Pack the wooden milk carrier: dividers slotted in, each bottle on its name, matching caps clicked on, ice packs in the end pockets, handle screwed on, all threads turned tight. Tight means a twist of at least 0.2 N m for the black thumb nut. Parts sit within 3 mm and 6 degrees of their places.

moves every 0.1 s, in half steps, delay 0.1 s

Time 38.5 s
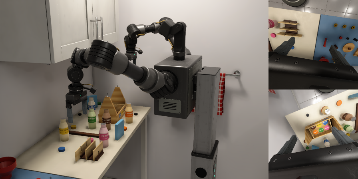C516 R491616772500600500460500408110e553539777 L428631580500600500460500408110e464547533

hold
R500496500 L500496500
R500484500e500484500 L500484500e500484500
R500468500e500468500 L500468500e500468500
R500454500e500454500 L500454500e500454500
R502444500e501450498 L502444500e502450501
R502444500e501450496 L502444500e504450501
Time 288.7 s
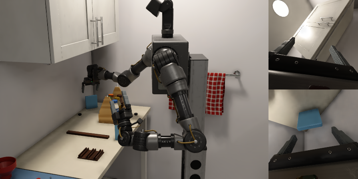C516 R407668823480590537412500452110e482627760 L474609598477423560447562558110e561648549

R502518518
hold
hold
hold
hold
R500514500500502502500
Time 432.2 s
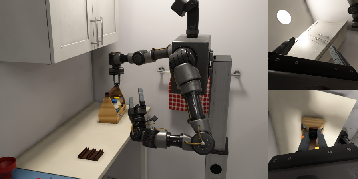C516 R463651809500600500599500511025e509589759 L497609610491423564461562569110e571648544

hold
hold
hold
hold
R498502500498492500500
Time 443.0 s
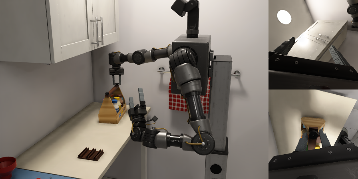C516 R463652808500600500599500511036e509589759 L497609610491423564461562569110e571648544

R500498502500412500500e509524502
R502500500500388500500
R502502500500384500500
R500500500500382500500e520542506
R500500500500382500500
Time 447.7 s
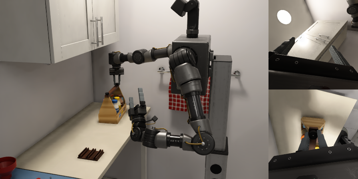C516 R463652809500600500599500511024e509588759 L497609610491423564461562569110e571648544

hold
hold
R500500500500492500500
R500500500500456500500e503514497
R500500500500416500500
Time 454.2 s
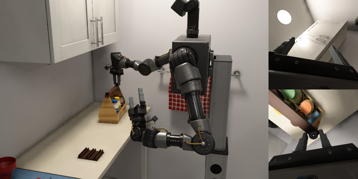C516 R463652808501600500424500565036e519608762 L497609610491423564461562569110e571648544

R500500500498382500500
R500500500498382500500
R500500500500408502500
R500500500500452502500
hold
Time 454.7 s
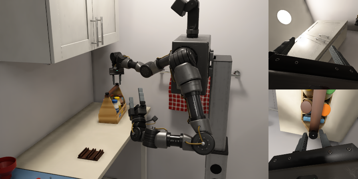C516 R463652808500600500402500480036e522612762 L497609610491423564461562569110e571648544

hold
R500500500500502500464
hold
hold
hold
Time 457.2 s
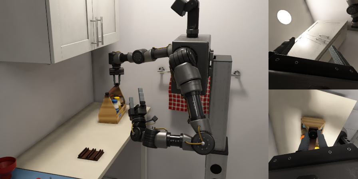C516 R463652808500600500599500512025e509588759 L497609610491423564461562569110e571648544

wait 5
R498498500500502500516
hold
hold
hold
hold
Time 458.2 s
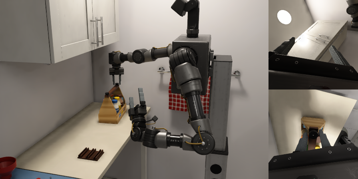C516 R463651809500600500599500511040e509587759 L497609610491423564461562569110e571648544

hold
R502500500
hold
hold
hold
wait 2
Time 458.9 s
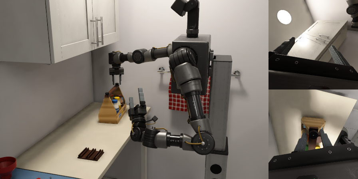C516 R463652809500600500599500511040e509587759 L497609610491423564461562569110e571648544

hold
R500502500
hold
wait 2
R500498500500454500496e504514501
R500498500500406500500
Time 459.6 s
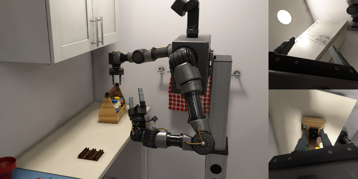C516 R463652809500600500599500511040e509588759 L497609610491423564461562569110e571648544

R502500500500380500500
R502502500500386500500
R500502500500426500500
R500500500500468500500
hold
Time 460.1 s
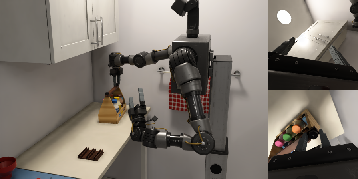C516 R463652809500600500560500580036e511593760 L497609610491423564461562569110e571648544

R500500500500500500464
hold
R500500500
hold
R500498500498508500500
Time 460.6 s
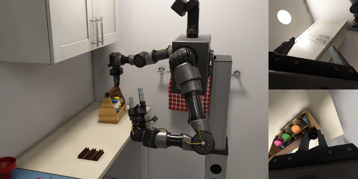C516 R463652809500600500558500581025e511593760 L497609610491423564461562569110e571648544

R500498500498546500500e496488501
R500498500500590500500
R500498500500618500500
R500498498500614500500
R500498498500578500500
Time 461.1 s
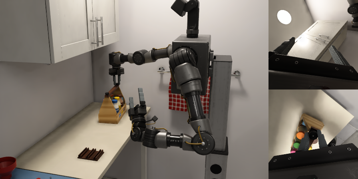C516 R463652809500600500594500535026e509589760 L497609610491423564461562569110e571648544

hold
hold
R500498500500502500500
hold
R500498500500502500516
hold
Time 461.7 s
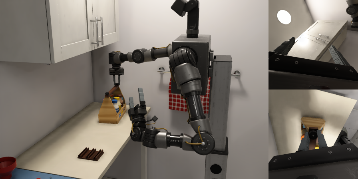C516 R463652809500600500599500512024e509587760 L497609610491423564461562569110e571648544

hold
hold
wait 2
R500494500
R500484500
R494466512506496501500e499488502
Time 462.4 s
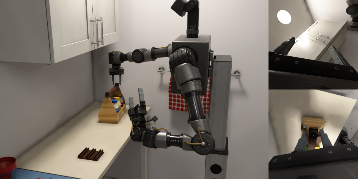C516 R462651809500600500599500511040e508587760 L497609610491423564461562569110e571648544

R492456527511490502500
R487466550519486504500
R488486571524482505500
R505500577528480506500
R527502572528478508500
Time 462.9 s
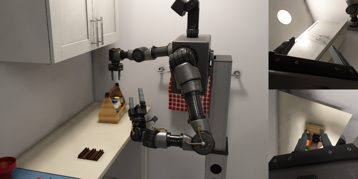C516 R460644819497599513598500522040e509585761 L497609610491423564461562569110e571648544

R548502555528480508500
R556498538527482508500e555602516
R557494524522484507500e567596525
R549496515516486507500e571578533
R535498510509490504500e556548530
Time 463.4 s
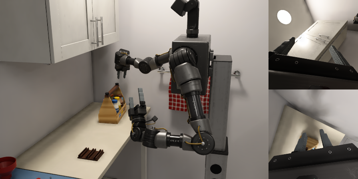C516 R472643830487593533593500537040e520605765 L497609610491423564461562569110e571648544

R524502505504494501500e540530522
R511500502
R504498499502500500500
hold
hold
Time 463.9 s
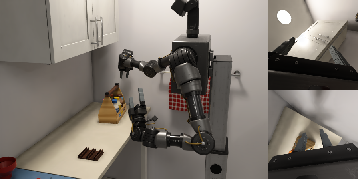C516 R476643831484592537592500540040e529612770 L497609610491423564461562569110e571648544

hold
hold
hold
hold
hold
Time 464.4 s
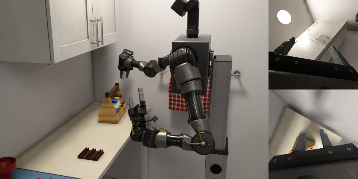C516 R476643831484592537592500540040e529612770 L497609610491423564461562569110e571648544

hold
hold
hold
hold
hold
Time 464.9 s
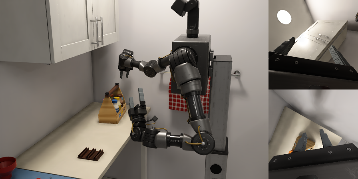C516 R476643831484592537592500540040e529612770 L497609610491423564461562569110e571648544

done
